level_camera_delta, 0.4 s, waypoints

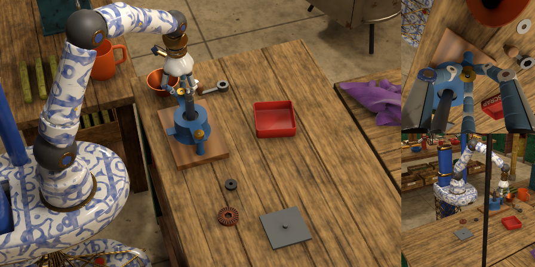R -130 1386 1432, 1 100 -3, 93 0 36, 23, tips 0 -19 146, 16 9 145, -17 11 146. Base. Camera 2295, -4 74 67, 100 5 0

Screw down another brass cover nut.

R501499499502612496486t500513494i483491490m514487491 B500500500
